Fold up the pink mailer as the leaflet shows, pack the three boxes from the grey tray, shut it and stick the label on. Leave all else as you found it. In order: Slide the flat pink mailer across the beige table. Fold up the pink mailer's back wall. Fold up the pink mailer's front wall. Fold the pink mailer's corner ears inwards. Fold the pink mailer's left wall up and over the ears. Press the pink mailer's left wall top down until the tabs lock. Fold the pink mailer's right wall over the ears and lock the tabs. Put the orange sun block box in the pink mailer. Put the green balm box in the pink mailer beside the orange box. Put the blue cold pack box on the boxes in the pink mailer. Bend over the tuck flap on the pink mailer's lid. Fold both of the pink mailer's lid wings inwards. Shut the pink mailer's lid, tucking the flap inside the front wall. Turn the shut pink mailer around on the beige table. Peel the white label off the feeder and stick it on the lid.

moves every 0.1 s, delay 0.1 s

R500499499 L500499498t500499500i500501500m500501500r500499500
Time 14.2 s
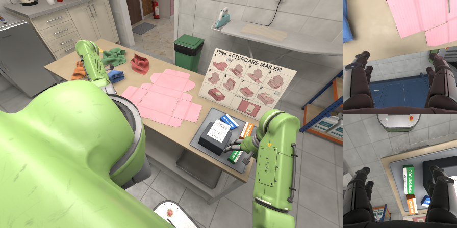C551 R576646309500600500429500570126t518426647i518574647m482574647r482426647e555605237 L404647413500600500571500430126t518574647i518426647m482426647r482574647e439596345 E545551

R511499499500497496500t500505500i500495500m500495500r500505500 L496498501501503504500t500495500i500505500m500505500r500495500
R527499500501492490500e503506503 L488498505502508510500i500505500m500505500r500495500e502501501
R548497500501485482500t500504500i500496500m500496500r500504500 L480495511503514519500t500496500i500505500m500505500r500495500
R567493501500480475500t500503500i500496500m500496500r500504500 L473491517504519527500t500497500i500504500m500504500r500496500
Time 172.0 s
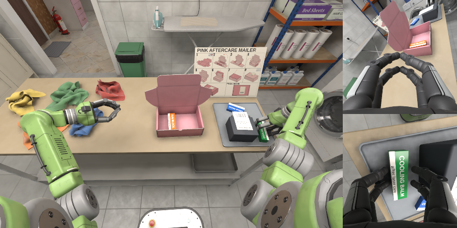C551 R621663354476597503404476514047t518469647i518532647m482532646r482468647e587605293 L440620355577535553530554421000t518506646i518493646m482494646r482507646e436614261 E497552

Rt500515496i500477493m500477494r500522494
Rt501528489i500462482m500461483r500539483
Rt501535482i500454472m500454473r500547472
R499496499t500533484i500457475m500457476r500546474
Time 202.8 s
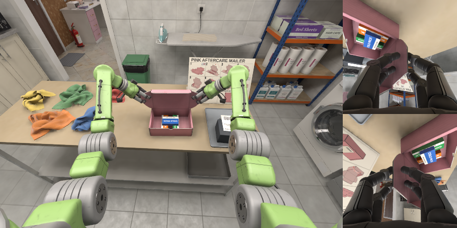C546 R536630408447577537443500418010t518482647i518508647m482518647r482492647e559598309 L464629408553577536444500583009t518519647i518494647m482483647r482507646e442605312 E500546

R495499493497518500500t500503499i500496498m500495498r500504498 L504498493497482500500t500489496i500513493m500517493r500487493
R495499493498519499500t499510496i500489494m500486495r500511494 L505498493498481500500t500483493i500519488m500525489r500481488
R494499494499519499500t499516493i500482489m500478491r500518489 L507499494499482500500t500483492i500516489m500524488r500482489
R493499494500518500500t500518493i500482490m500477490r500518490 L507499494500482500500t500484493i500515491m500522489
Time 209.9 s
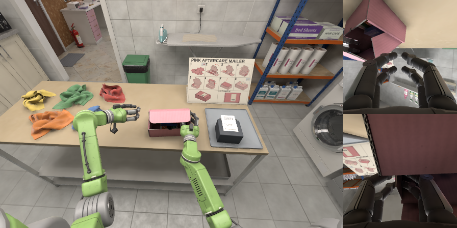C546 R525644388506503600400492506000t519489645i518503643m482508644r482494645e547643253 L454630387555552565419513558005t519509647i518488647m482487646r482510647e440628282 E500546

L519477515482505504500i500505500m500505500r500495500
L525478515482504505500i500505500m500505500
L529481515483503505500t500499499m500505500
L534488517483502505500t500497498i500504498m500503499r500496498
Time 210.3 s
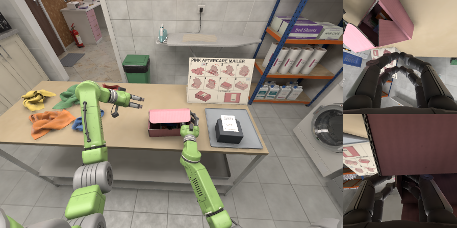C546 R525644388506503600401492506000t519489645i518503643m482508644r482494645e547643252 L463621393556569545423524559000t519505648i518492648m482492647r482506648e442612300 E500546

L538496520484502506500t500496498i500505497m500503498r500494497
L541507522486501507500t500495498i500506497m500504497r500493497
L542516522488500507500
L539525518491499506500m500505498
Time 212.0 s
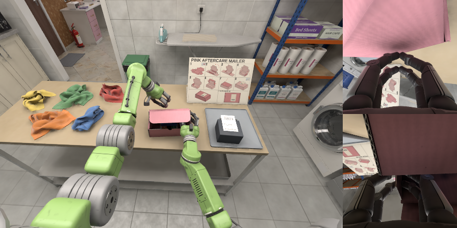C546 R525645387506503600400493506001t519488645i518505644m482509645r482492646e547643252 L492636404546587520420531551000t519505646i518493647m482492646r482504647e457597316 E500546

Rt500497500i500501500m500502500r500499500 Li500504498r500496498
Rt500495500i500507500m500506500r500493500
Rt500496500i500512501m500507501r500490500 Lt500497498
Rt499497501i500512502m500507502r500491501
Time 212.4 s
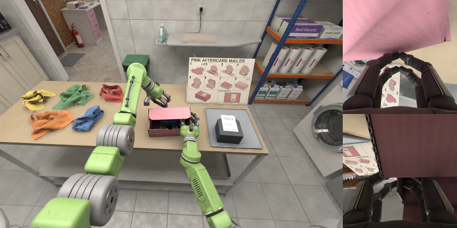C546 R525645387506503600400494506009t519484645i518509644m482513645r482489646e547643252 L492636404546587520420531551000t519505646i518493646m482492646r482504647e457597316 E500546

Rt499498501
R500499497r500497501 Lt500497499
R502498485499499499500i500501501
R504498473498497497500m500501500
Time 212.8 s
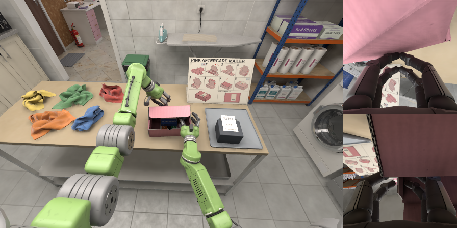C546 R525645385506504600400494506022t518481646i518519646m482518646r482481647e548643249 L492636404546587519420531551000t519505646i518493646m482492646r482504647e457597316 E500546

R510498470496493496500t500499500 Lm500504498
R514497476495490497500
R513496486496491498500
R510497495498493498500
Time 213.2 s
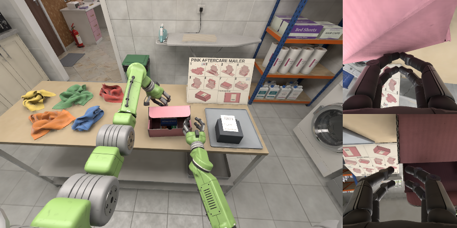C546 R529644376494510599400498494023t518480646i518519647m482519646r482481647e551638238 L491636404546587520420531551000t519506646i518493646m482492646r482504647e457597317 E500546

R506499500498494499500
R507498500497495499500 Lt500498499i500503499m500503499
R509498499497496499500
R509497498497495499500e499482501 Lr500497498e500501501
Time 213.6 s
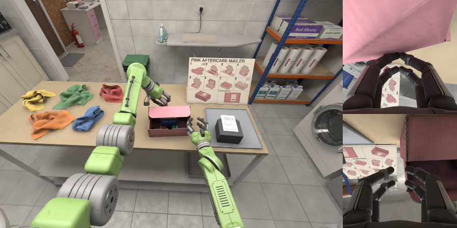C546 R533644376487514598401499487023t518480646i518519647m482519646r482481647e551628237 L492636404546587519420531551000t519506646i518493646m482491646r482504646e457597316 E500546

R512497499496493499500e498498502 Le500500501
R517495500494488498500 Lt500497498
R520494500493484497500 Li500503498
R522492500492482497500
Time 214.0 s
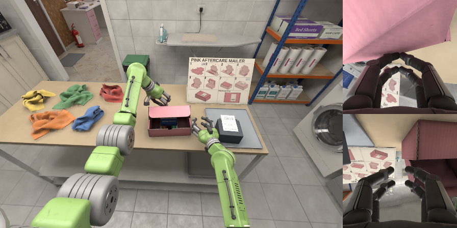C546 R538643376475521595403500475023t518480646i518519647m482519646r482481647e550629239 L492636404546587520420531551000t519506646i518493646m482491646r482505646e457597316 E500546

R518494499493485498500 Lt500498499r500496498
R510496499496492499500 Li500503499
hold
hold
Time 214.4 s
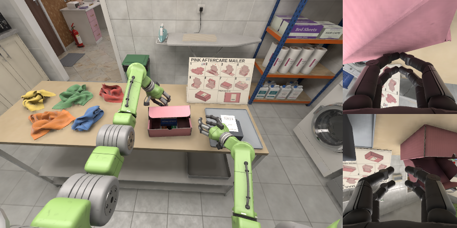C546 R544641375461529587409500459023t518480646i518519647m482519646r482481647e551630245 L491636404546587519420531551000t519506646i518493646m482491646r482504646e457597316 E500546

hold
R502493503501492497500t500504500i500495500m500495500r500505500 L494498496500497500500
R505485507501485494500 L490497494500494500500
R507480508502482493500t500504500i500495500m500495500r500505500 L492499494500495500500
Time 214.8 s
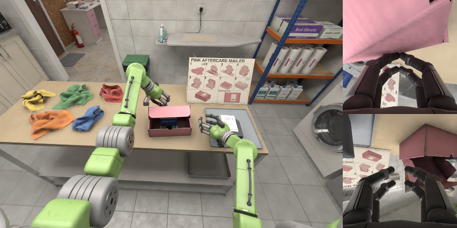C546 R544640377455530584412503452018t518482646i518517647m482517647r482483647e552630248 L490636404545587521418531549000t519506646i518493646m482491646r482504646e457598316 E500546

R505480507502481493500t500504500i500495500m500495500r500505500 L497502495
R500480504503482492500t500504500i500495500m500495500r500505500 L500502496
R493479502504483490500t500504501i500495500m500495500r500505500
R482477497506484489500t500504501i500495500m500495500r500506500
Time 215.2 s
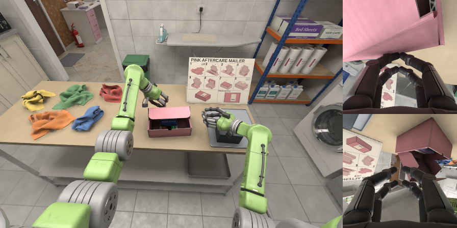C546 R544631379437534570431516429006t518488646i518510647m482511647r482490647e558626264 L489636402545587523417531546000t519506646i518493646m482491646r482504646e456600313 E500546

R472476493508486489500t500505500i500495500m500495500r500506500
R464478491509488489500t500506500i500495500m500495500r500505500
R458479489509489488500t500504498i500495498m500495498r500506497
R452486488509493489500t500515492i500479488m500478488r500522487
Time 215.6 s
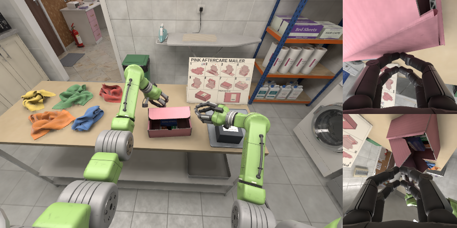C546 R530621375430537562450536422000t518493647i518506647m482507647r482494647e556624266 L489636402545587522417531546000t519506646i518493646m482491646r482504646e456600313 E500546

R447495488508497491500t500520489i500472483m500472483r500529483
R443501487508500493500t500512494i500482491m500482491r500518491
R445504488507502494500t500504498i500493497m500493497r500507497
R456508491505502496500t500502499i500496498m500496498r500504498
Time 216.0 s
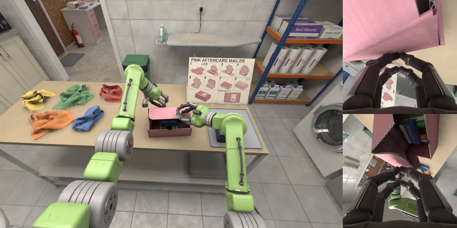C546 R507621371434538565456551426000t518494646i518505646m482506646r482495646e550627259 L489636402545587522417531546000t519506646i518493646m482491646r482504646e456600313 E500546

R468512494503501498500t500502499i500496498
R477514497t500502499
R482515499
R489515502 L500500498
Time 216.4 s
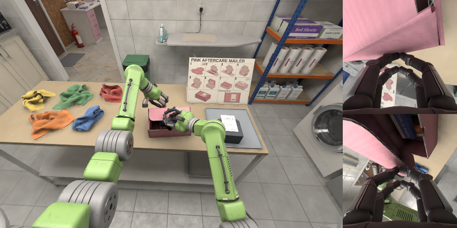C546 R496626370436538567456553428000t518493646i518505646m482507646r482494646e548629256 L489636402545587522417531546000t519506646i518493646m482491646r482504646e456600313 E500546

R496516504i500497499m500496498r500504498 L500501498
R499514507t500508496i500489495m500488494r500512494 L500501498
R500514508t501520489i500473483m500472482r500528482 L500501497
R500515508t501530479i500459467m500458467r500542466 L500502497
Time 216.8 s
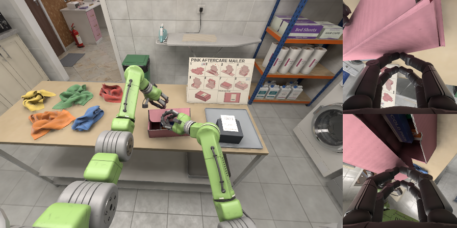C546 R494632372436537567456553428000t518494646i518505646m482506646r482495646e548630257 L489637402545587522417531546000t519506646i518493646m482491646r482504646e456601313 E500546

R500515507t501532477i500456462m500456462r500544462 L500503496
R500514503m500456463 L500505495
R500513499 L500506495
R500511496t500527480i500459466m500459467r500541466 L500507494
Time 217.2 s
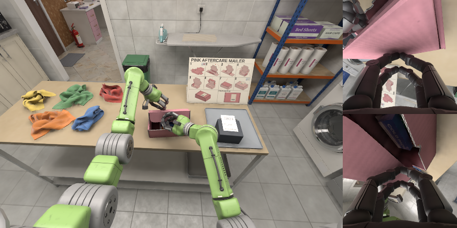C546 R494638374436538567456553428000t518496644i518505645m482505645r482496645e548632258 L489638401545586523417531546000t519506646i518493646m482491646r482504646e456602312 E500546

R500511495t500522486i500465475m500466476r500534475 L500508495
R500511494t500515490i500473483m500474483r500526483 L500508495
R500510494t500508495i500482490m500483490r500517490 L500508496t500492496i500511495m500512494r500488494
R500506496t500502498i500493496m500493496r500507496 L500507497t500479488i500529482m500530482r500471481
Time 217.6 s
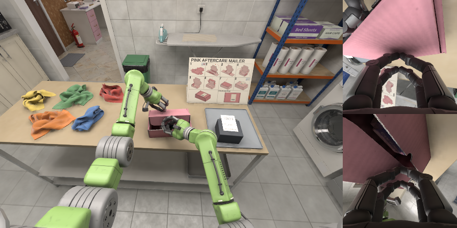C546 R494644372436538567456553428000t518495644i518505646m482506645r482496645e548634255 L489641399545586523417531546000t518505645i518493646m482492646r482504646e456605310 E500546

Rt500498500i500499499m500499499r500501499 Lt500469478i500542466m500542466r500458464
Rt500498500i500499500m500499499r500501499 Lt500468477i500543464m500543464r500457462
Ri500499500r500501499 Lm500543465
Rt500494502i500502502m500503501r500497501 L500503497r500458463
R500498499 L500505494
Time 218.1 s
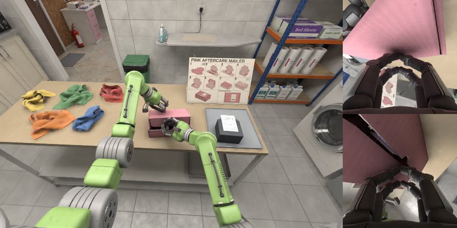C546 R494645371436538567456553428000t518494644i518507646m482507645r482494645e548634255 L489641399545586523417531546000t518503644i518494645m482494645r482503645e456605310 E500546

R500498497 L500507492r500457463
R500497493t500496502i500499500m500500501r500500501 L500509492t501468478i500544465
R501496489 L500511493
R504495487t500497502i500498499m500498500r500502500 L500510495
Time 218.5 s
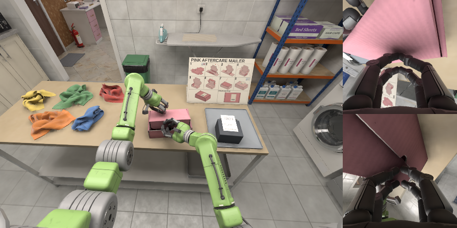C546 R495645369436538567456553428000t518493644i518508648m482510647r482492647e549634253 L489643397545586523417531546000t518502645i518494645m482494645r482503645e456607308 E500546

R508492488t500493502i500498499m500497500 L500510496i500545464
R511492489t500508495i500481489m500483490r500517490 L501508497
R513492490t500523486i500465475m500467476r500533476 L501507498i500546463
R514491491t500531479i500459464m500458464r500543463 L500507498
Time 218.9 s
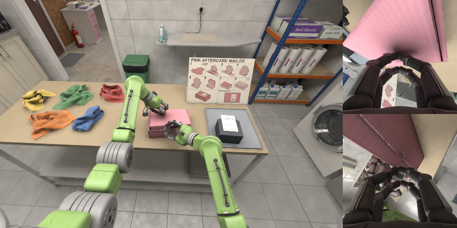C546 R498642364436537567456553428000t518491644i518502644m482506645r482495645e550634248 L489645397545587522417531546000t518501645i518493646m482494645r482503645e456609307 E500546

R514491493i500461466m500459466r500541465 L500507498
R515492495t501524485i500467474m500466474r500535473 L500506498
R516491498t501517490i500475483m500473482r500527481 L500505498
R516491499t500511494i500483490m500482489r500519489 L500505499t500472480i500543467m500540469r500460467
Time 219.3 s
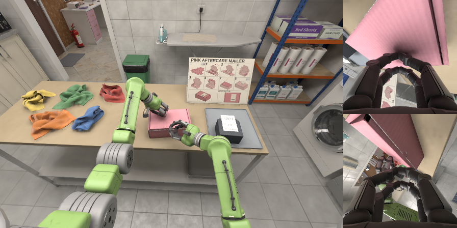C546 R506638362436537567456553428000t519492644i518501643m482505644r482496644e550633245 L489647396545587522417531546000t518501645i518493646m482494645r482503645e456610307 E500546

R515492500t500504498i500492496m500491495r500509495 L500504499t500478485i500536475m500533477r500467475
R509495500t500497501i500503501m500501500r500499500 Lt500485490i500528483m500525485r500475483
Rt500497500i500504501m500502500r500498500 L500503499t500491494i500519490m500516491r500484490
Ri500503501 Lt500498498i500509496m500506497r500493496
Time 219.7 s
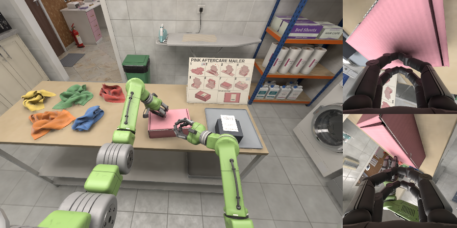C546 R510636362436537567456553428000t518489645i518503644m482507645r482494645e550633246 L489648396545587522417531546000t518502644i518492646m482494645r482503645e456610307 E500546

Rt500505498i500493497m500493496r500508496 L500503499t500503500i500502499m500500499r500499499
Rt500519490i500474483m500475483r500525483 Lm500500499r500500499
Rt500529482i500462468m500462469r500537468 Lt501498498i500511495m500508496r500491495
R500500500t500523486i500469476m500469477r500531476 Lt501485490i500528482m500526483r500474482
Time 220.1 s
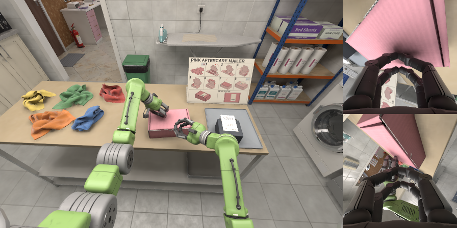C546 R510636362436537567456553428000t518491643i518501643m482506642r482496643e550633246 L489648396545587522417531546000t518503643i518491646m482491645r482505645e456610307 E500546

Rt500515491i500477484m500477485r500522485 Lt501475481i500541466m500539468r500461466
Rt500508495i500486491m500486492r500513492 Lt500477482i500538468m500536470r500464468
Rt500502499i500495497m500495498r500504498 Lt500476482i500540468m500538470r500463468
Rt500495501i500505502m500505502r500495502 Lt500509505i500497503m500494504r500505504
Ri500505502m500505502r500495502 Li500498503m500495504
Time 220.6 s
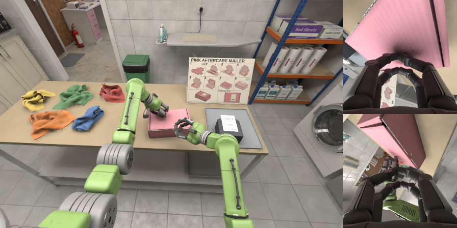C546 R510636362436537567456553428000t518490643i518502643m482507643r482495643e550633246 L489648396545587522417531546000t518501641i518493644m482493643r482503643e456610307 E500546

Rt500496501i500504502 Lt500507504i500499502m500497503r500503503
R499500500t500513495i500483490m500482491r500518490 Lt500504503i500503500m500501501
Rt500526485i500466474m500465475r500535474 Li500505499m500503500r500499500
Rt500529481i500463467m500462469r500538468 Lt500503503m500504500
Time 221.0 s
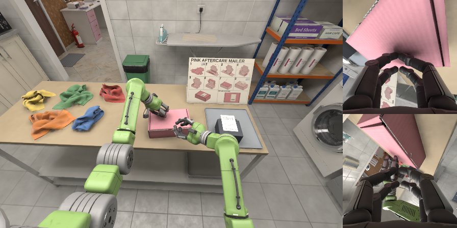C546 R510636363436537567456553428000t518489643i518502643m482507643r482494643e550633246 L489648396545587522417531546000t518503643i518490647m482490646r482506646e456610307 E500546

Rt500521486i500471477m500470478r500530477 Lt500502503i500505499m500504500
Rt500515491i500479485m500478486r500522486 Lt500502501i500508496m500505497r500494497
Rt500508495i500487492m500487492r500514492 Lt501489493i500528484m500525485r500475485
Rt500501499i500496498m500496498r500505498 Lt501477484i500543468m500539470r500459469
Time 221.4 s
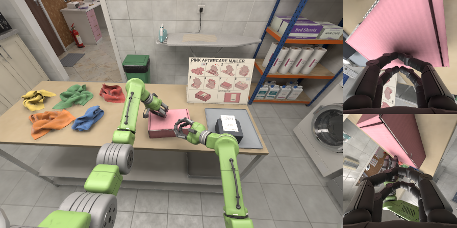C546 R510636363436537567456553428000t518491642i518501642m482506642r482496641e550633246 L489648396545587522417531546000t518502644i518491647m482493646r482505646e456610307 E500546

Rt500494502i500506503m500505503r500495503 Lt501472480i500547461m500544464r500456462
Rt500494502i500507504m500505503r500494503 Lt500473481r500457463
Rt500496502
Rt500511495i500486492m500485492r500514492
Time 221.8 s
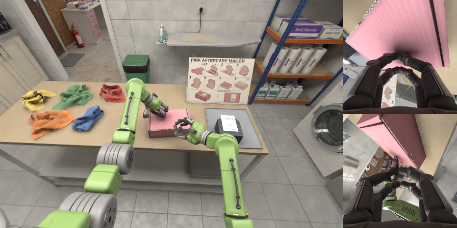C546 R510636363436537567456553428005t518485644i518506645m482510644r482491644e550633246 L489648396545587522417531546000t519500643i518492646m482494645r482503645e456610307 E500546

Rt500525487i500467476m500467478r500533478
Rt500530481i500461466m500461468r500539468
Rt500522488i500471478m500470478r500530478
Rt500515492i500478486m500478486r500522486 Lt500475482i500546462m500542465r500458464
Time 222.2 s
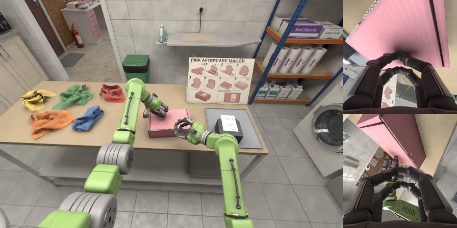C546 R510636363436537567456553428000t518491642i518501642m482506642r482496641e550633246 L489648396545587522417531546000t518501643i518492646m482494645r482503645e456610307 E500546

Rt500508496i500486492m500486492r500514492 Lt500480486i500540470m500536473r500464472
Rt500501499i500495498m500495498r500505498 Lt500486490i500533478m500529480r500471479
Rt500494502i500505503m500505503r500495503 Lt500493494i500524486m500520487r500480487
Rt500494502i500506503m500505503r500494503 Lt500499498i500514493m500511494r500489493
Lt500505502i500503499m500500499r500499499
Rt500511495i500487492m500485492r500514492 Lt500505502i500502500m500499500r500501500
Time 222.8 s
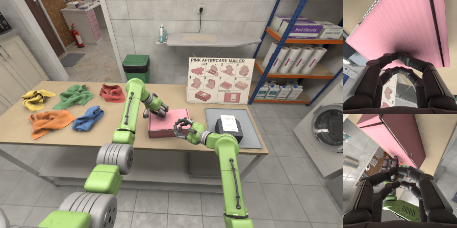C546 R510636363436537567456553428002t518486644i518505644m482510644r482492644e550633246 L489648396545587522417531546000t518503642i518493646m482494645r482504645e456610307 E500546

Rt500525487i500468477m500467478r500533478 Lt500509503i500498501m500496502r500505502
Rt500530481i500462467m500461468r500539468 Lt500506504i500501501m500499502r500502502
Rt500524485i500468474m500467474r500533474 Lt500505503m500500501r500500501
Rt500517490i500475483m500475483r500525483 Lm500503500r500498500
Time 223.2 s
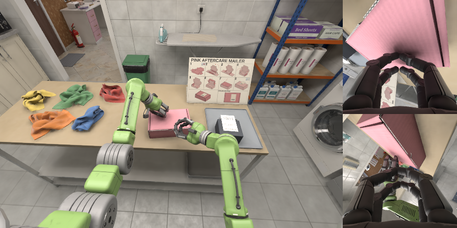C546 R510636363436537567456553428000t518492642i518501641m482506642r482496641e550633246 L489648396545587522417531546000t518505643i518492648m482490647r482508647e456610307 E500546

Rt500511494i500483490m500483490r500517490 Lt500503503i500503499m500504500r500498500
Rt500504498i500492496m500492496r500508496 Lr500498500
Rt500497501i500502501m500501501r500498501 Lt500502503m500503500
Rt500494502i500507503m500505502r500494503 Lt500501503i500503499
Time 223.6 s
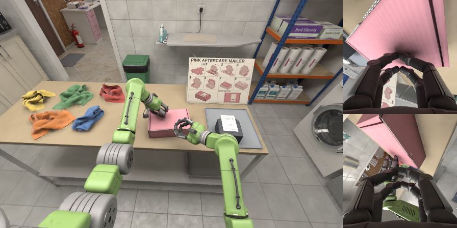C546 R510636363436537567456553428000t518490643i518501642m482507642r482496642e550633246 L489648396545587522417531546000t518505644i518492648m482493647r482507647e456610307 E500546

Ri500506503 Lt500500502i500504499
Rt500501500i500499500m500498500r500502500 Lt500491495i500524487m500522488r500479488
Rt500517493i500477487m500477488r500523487 Lt500478486i500541471m500539473r500461473
Rt500529483i500462470m500462472r500538471 Lt501471478i500549457m500547459r500453460
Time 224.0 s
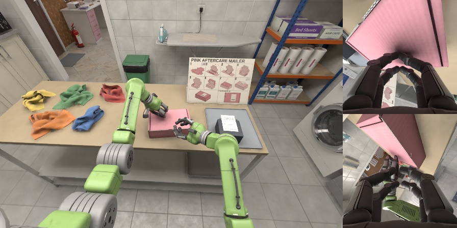C546 R510636363436537567456553428001t518487644i518504644m482508643r482493644e550633246 L489648396545587522417531546000t518503645i518493648m482495647r482505646e456610307 E500546

Rt500528482i500464469m500462469r500538469 Li500548458m500546460r500454461
Rt500521487i500472478m500470478r500530478 Li500547459
Rt500514492i500480486m500478486r500522486
Rt500507496i500488493m500486493r500513493 Lt500473481
Rt500500499i500497499m500496498r500504498
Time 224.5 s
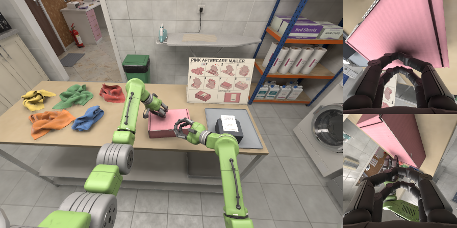C546 R510636362436537567456553428000t518491643i518501642m482506642r482496642e550633246 L489648396545587522417531546000t519501643i518493647m482495646r482504646e456610307 E500546

Rt500494502i500507504m500506503r500494503
Ri500507503r500495502
Lt500479486i500541469m500539470r500462471
Rt500513494i500482489m500481490r500518490 Lt500485490i500534477m500532478r500469479
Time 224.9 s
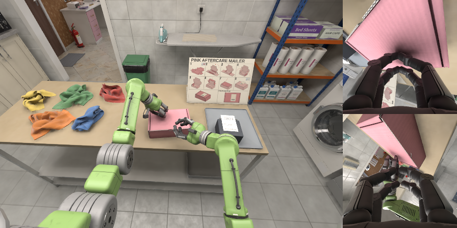C546 R510636362436537567456553428005t518485644i518506645m482511645r482491644e550633246 L489648396545587522417531546000t519501643i518493647m482495646r482504646e456610307 E500546

Rt500527484i500465473m500464474r500535474 Lt500492495i500525485m500523486r500478487
Rt500529481i500463467m500462468r500538468 Lt500498498i500515492m500513492r500487493
Rt501520488i500473479m500470478r500529479 Lt500504501i500504498m500503498r500498498
Rt501514492i500481487m500478486r500521487 Lt500496498i500514493m500514493r500487493
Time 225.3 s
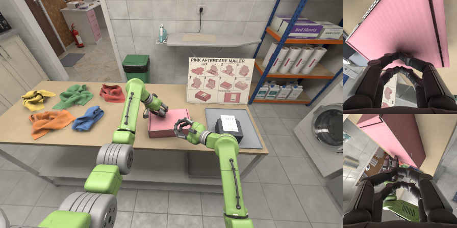C546 R510636362436537567456553428000t518491642i518500641m482506642r482496641e550633246 L489648396545587522417531546000t518504643i518494647m482494646r482505646e456610307 E500546

Rt500507496i500489494m500487493r500512493 Lt500483490i500532478m500532479r500469479
Rt500500499i500498500m500496499r500503499 Lt500472480i500545460m500545461r500456462
Rt500493502i500507504m500506502r500494503 Lt500472480i500545460r500456462
Ri500507504m500505502 Lm500544462
Rt500496502m500504502 Lt500474482i500546461m500545462r500457463
